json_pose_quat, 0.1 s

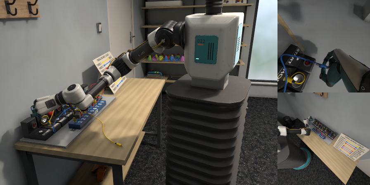R 388 -706 870, -4 -90 -42, 100 -4 0, 1, tips 17 34 107, 20 56 108, 7 45 63, -10 44 55, -22 42 51. Base. Camera 954 224 1307, -80 -50 -34, -52 85 -3
{"arm": {"position": [0.388, -0.706, 0.870], "rotation": [0.372, 0.608, 0.585, -0.387], "gripper": 0.001, "thumb": [0.017, 0.034, 0.107], "index": [0.020, 0.056, 0.108], "middle": [0.007, 0.045, 0.063], "ring": [-0.010, 0.044, 0.055], "little": [-0.022, 0.042, 0.051]}, "base": [0.000, 0.000, 0.000]}

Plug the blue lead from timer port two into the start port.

{"arm": {"position": [0.388, -0.706, 0.869], "rotation": [0.372, 0.609, 0.585, -0.387], "gripper": 0.000, "thumb": [0.018, 0.044, 0.102], "index": [0.021, 0.047, 0.103], "middle": [0.007, 0.045, 0.062], "ring": [-0.010, 0.043, 0.055], "little": [-0.022, 0.041, 0.051]}, "base": [0.025, 0.004, -0.035]}
